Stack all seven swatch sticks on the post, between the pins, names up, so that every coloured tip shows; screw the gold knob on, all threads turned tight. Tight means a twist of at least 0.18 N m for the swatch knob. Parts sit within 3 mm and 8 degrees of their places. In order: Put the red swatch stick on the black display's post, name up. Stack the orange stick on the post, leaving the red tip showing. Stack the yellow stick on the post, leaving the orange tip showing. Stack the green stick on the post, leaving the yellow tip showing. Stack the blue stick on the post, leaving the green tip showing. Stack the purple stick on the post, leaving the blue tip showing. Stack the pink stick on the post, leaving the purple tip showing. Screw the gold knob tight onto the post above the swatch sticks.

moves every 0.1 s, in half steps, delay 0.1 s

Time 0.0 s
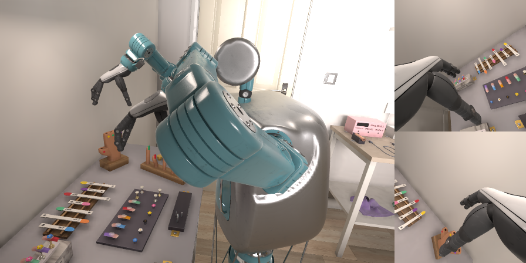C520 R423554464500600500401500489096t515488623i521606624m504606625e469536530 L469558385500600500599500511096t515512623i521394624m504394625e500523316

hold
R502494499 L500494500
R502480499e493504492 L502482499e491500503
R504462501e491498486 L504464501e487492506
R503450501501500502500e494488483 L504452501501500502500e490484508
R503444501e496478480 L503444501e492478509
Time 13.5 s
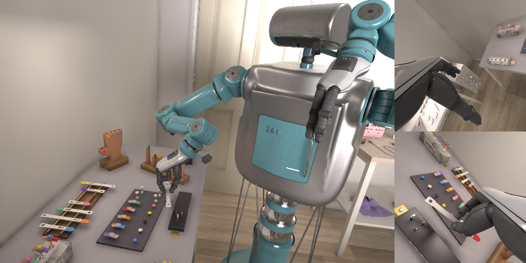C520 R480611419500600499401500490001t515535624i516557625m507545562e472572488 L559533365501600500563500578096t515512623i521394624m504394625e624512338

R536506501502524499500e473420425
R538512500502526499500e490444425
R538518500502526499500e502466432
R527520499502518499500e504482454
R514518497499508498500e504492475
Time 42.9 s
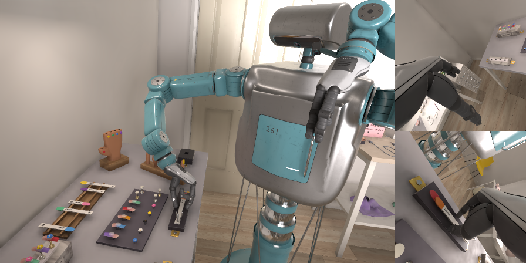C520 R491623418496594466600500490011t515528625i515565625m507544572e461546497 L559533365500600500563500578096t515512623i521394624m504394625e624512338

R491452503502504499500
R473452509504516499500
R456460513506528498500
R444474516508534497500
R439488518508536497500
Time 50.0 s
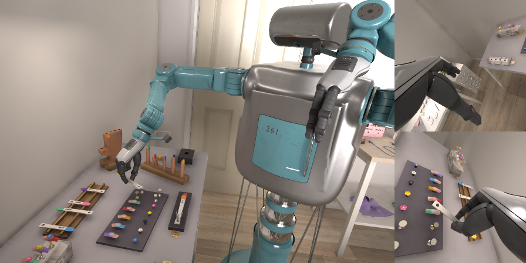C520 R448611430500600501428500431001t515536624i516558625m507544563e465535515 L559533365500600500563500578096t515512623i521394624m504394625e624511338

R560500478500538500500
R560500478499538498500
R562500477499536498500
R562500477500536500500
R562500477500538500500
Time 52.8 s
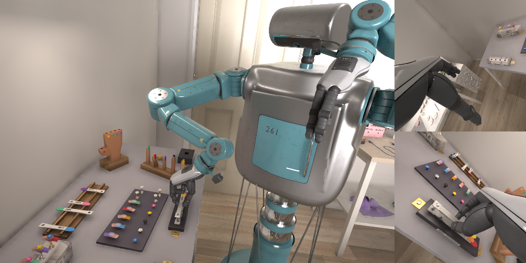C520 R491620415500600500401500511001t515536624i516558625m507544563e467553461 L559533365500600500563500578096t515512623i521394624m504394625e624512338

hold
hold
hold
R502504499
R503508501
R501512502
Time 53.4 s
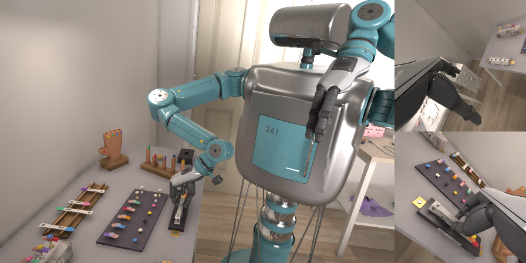C520 R491621415500600500401500511001t515536624i516558625m507544563e467553461 L559533365500600500563500578096t515512623i521394624m504394625e624512338

R500512500
R500510500
R500506500t500505499i501495499m500501500
Rt500502500i500498500
Rt500499500i500501500m500499500
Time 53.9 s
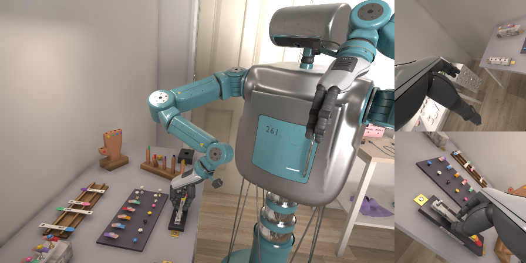C520 R491624415500600500401500511001t515535624i516559625m507545563e468554461 L559533365500600500563500578096t515512623i521394624m504394625e624512338

Rt500499500m500499500
Rt500498499i500502499
Rt500497500i499502500
Rt500496500i499504500
Rt500496500m500500502
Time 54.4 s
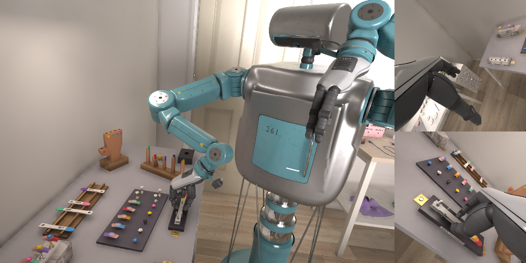C520 R491624415500600500401500511005t515533624i515561625m507544563e468554461 L559533365500600500563500578096t515512623i521394624m504394625e624512338

Rt500497500i500503500m500500504
hold
Ri500501500m499500507
R500492500m499500506
R500482500
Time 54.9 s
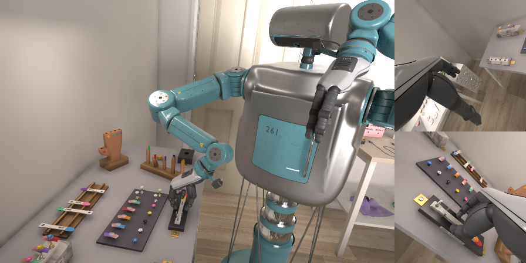C520 R491623415500600500401500511010t515529624i515565625m507543569e468554461 L559533365500600500563500578096t515512623i521394624m504394625e624512338

R497466499t500499500
R491454499500496500500m500500502e489468506
R472452497502484499500m500500502
R452460495504472499500m500500502
R439474493504466501500
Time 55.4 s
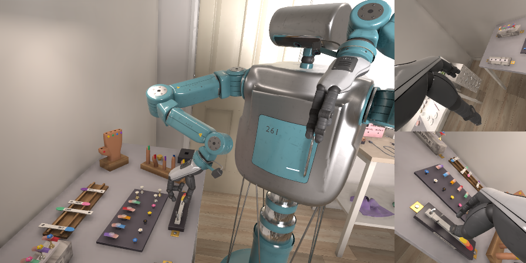C520 R487613414500600501400500504011t515528624i515565625m506543573e464546466 L559533365500600500563500578096t515512623i521394624m504394625e624512338

R436488492504464501500
R434496492504464501500
R434498492504462501500
R434498492504462501500
R434500492505464503500e494478544
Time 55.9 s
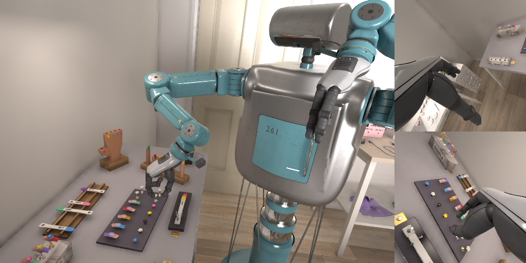C520 R470611412499600505404500470011t515528624i515565625m506543574e460539479 L559533365500600500563500578096t515512623i521394624m504394625e624512338

R434500492503464503500e496480539
R436500492503464503500e498486537
R435500494503462503500e499486534
R434500492503462503500e500488532
R436500492503464503500
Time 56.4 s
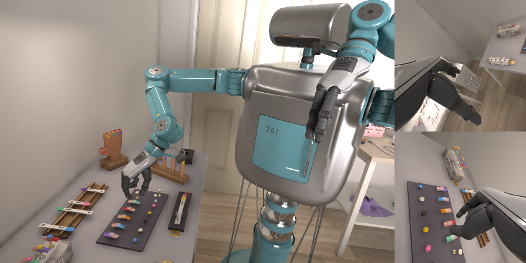C520 R452611410494599508420500440011t515528624i515565625m506543574e460535489 L559533365500600500563500578096t515512623i521394624m504394625e624511338

R437500494503464503500
R435500494503462503500
R435500494503462503500
R437500494501464504500
R436500492501464504500
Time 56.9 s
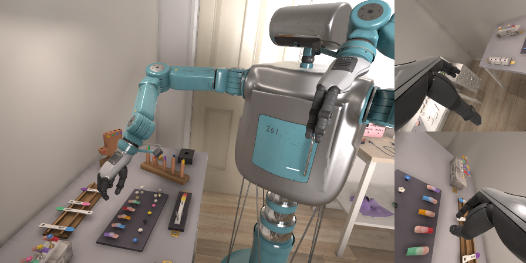C520 R435611408489599508444501417011t515528624i515565625m506543574e460533491 L559533365500600500563500578096t515512623i521394624m504394625e624511338

R437500494501462504500
R437500494502462506500
R437504494502464506500
R438508491502464506500
R447518492499470504500
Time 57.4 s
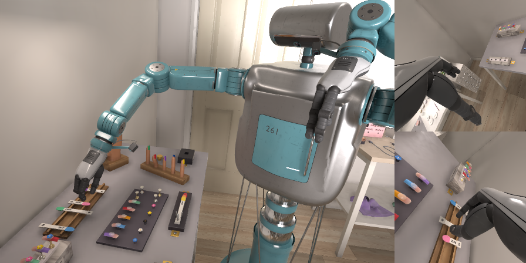C520 R417612406483598505474501403011t515528624i515565625m506543574e460535485 L559533365500600500563500578096t515512623i521394624m504394625e624511338

R459528497499476504500
R477530499501484502500
R489524499501492502500
R498512501
hold
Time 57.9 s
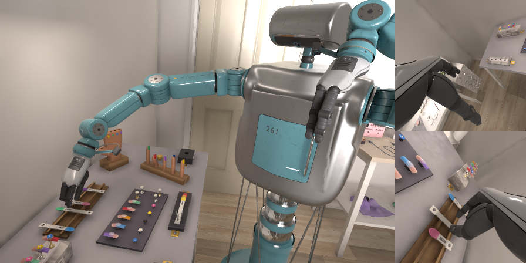C520 R410618405480598502489500401011t515528624i515565625m506543574e461543480 L559533365500600500563500578096t515512623i521394624m504394625e624511338

R500500500
hold
hold
R500506500
R500514500
R500522500
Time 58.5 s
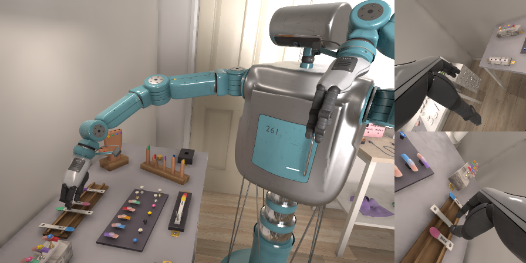C520 R410619405480598502489500401011t515528624i515565625m506543574e461544480 L559533365500600500563500578096t515512623i521394624m504394625e624511338

R500528500
R500526500
R500520500
R500510500
hold
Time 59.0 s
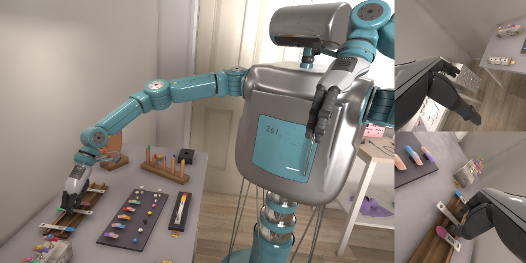C520 R410625405480598502489500401011t515528624i515565625m506543574e462548478 L559533365500600500563500578096t515512623i521394624m504394625e624511338

hold
Rt500501500i500498500
Rt500502500
Rt501506499i501494499m500500498
Rt500499500i500499500m500500501
Rt500503499i500496499m500500499
Rt500498501i500501501m500500501
Rt500502501i500497501
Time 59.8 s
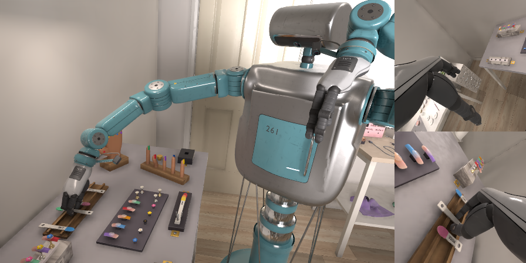C520 R410625405480598502489500401005t515531623i516561625m506543573e462548478 L559533365500600500563500578096t515512623i521394624m504394625e624511338

Rt500502501i500497501
Rt500504500i500494500
Rt500505500i501493500
Rt500503500
Rt500504499i501495498
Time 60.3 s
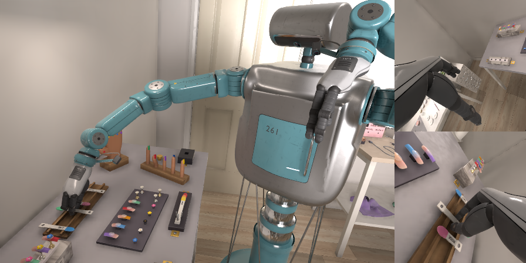C520 R410624405480598502489500401002t515533625i516557627m506543574e462548478 L559533365500600500563500578096t515512623i521394624m504394625e624511338

Rt501508497i502491496m500500497
Rt501509497i501492496
Rt501511497i501490497m500500497
Rm500500497
Rm500500497
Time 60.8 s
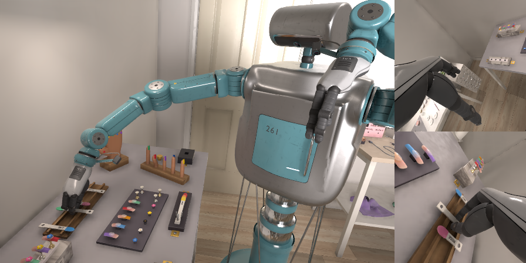C520 R410625405480598502489500401001t515534624i516556626m506543570e462548478 L559533365500600500563500578096t515512623i521394624m504394625e624511338

hold
Rm500500497
hold
R500494500
R500484500m500500497
R503468501
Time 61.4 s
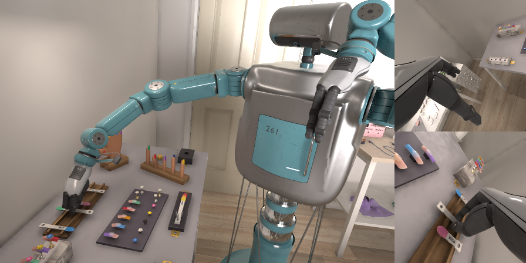C520 R410624405480598502489500401001t515534624i516556626m506543566e462547478 L559533365500600500563500578096t515512623i521394624m504394625e624511338

R506454500500504500500
R523448501500514500500m500501498
R543454502502524499500
R557470506501530497500
R561486505499534498500e497474530
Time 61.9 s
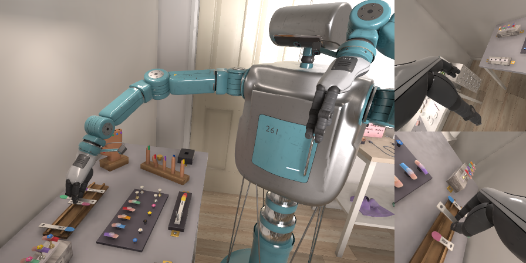C520 R415613406480598505480501402001t515534624i516556626m506544563e460537484 L559533365501600500563500578096t515512623i521394624m504394625e624511338

R561494505499536498500e500494525
R560498503500538500500
R563498504500538500500
R565500504500536500500
R562500502498536501500
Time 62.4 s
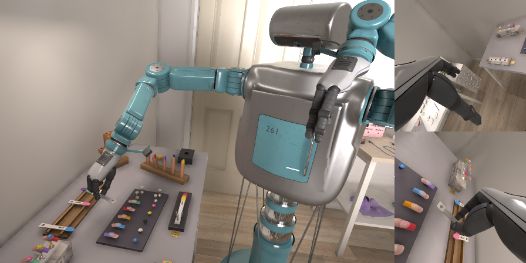C520 R433611408483598511447501415001t515534624i516556626m506545563e460534490 L559533365500600500563500578096t515512623i521394624m504394625e624511338

R563500504498538501500
R565500504500538500500
R565500504502538499500
R563500504501536497500e501502460
R563500504500536500500
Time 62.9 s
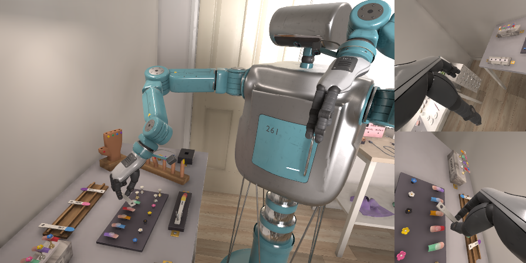C520 R450611409488598515422500438001t515534624i516556626m506545563e460536483 L559533365501600500563500578096t515512623i521394624m504394625e624511338

R563500506500536500500
R565500506500538500500
R563502504502538499500e509510444
R563502504502536499500e511502439
R563500504502536499500
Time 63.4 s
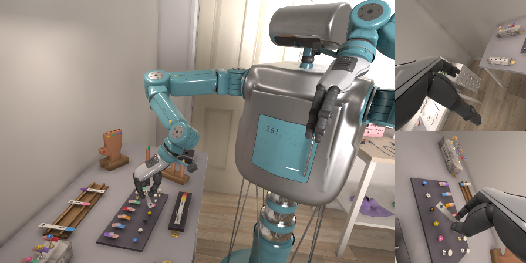C520 R465611411493598518407500464001t515534624i516556626m506545563e461539473 L559533365501600500563500578096t515512623i521394624m504394625e624512338

R563500506500536500500
R563502506500536500500e520512445
R563506504502536499500e521496438
R556510502502534499500e523492442
R548516505500530500500e523496450
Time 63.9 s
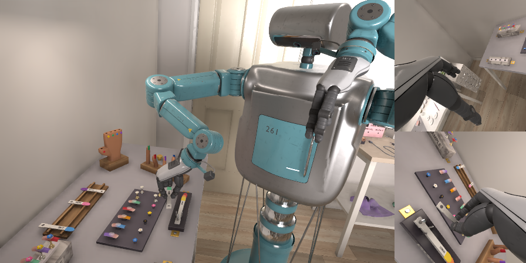C520 R484612412500598520400500499001t515534624i516556626m506545563e467540455 L559533365501600500563500578096t515512623i521394624m504394625e624512338

R533520504500520500500e516500467
R517520501499510498500e510498480
R504514501e505496490
R500504500500500500500e501498497
Rt502509497
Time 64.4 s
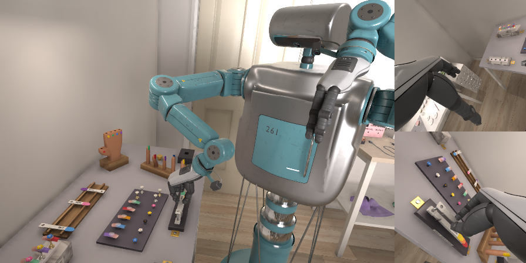C520 R490616413503598520401500512001t515534624i516556626m506545563e470539450 L559533365501600500563500578096t515512623i521394624m504394625e624512338

hold
hold
R499502498
R499504498500502500500
R499508498
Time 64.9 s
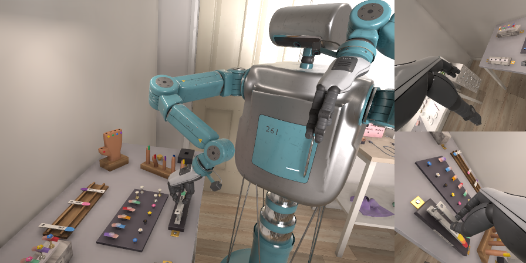C520 R490616413502598520401500512001t516534624i516556626m506545563e470540450 L559533365500600500563500578096t515512623i521394624m504394625e624512338

R499512498
R500514500
R500516500
R500514500
hold
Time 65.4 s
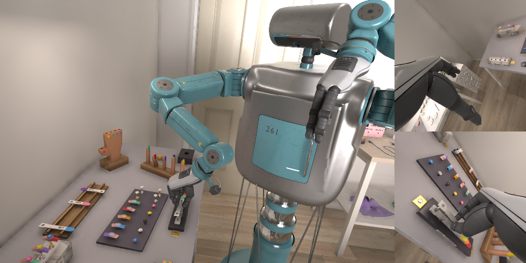C520 R490620413503598520401500513001t516534624i516556626m506545563e471542449 L559533365500600500563500578096t515512623i521394624m504394625e624512338

hold
hold
R500490500
R500484500
R500480500
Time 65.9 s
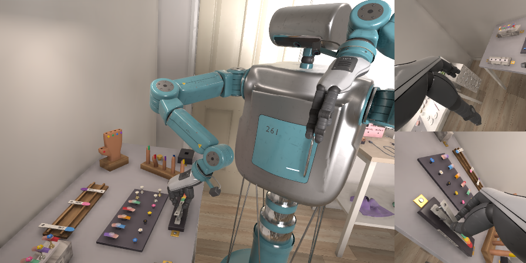C520 R490619413503598520401500512001t516534624i516556626m506545563e470541449 L559533365500600500563500578096t515512623i521394624m504394625e624512338

R501482502
R500488500
R500496500
hold
hold
